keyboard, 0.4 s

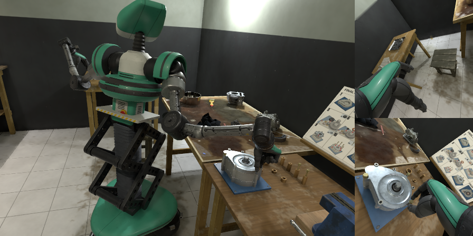R 338 477 694, 0 100 1, 70 0 72, 6, tips 15 32 125, 16 61 126, 7 45 71, -10 41 64, -22 40 58. L -686 355 1649, 0 100 0, -50 0 -86, 96, tips 15 12 123, 21 -106 124, 4 -106 125, -13 -107 122, -28 -104 102. Base. Camera 581, 2 39 92, 100 -6 0

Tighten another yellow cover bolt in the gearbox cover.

R> x6 thumb -8 7 0 index 8 -8 0
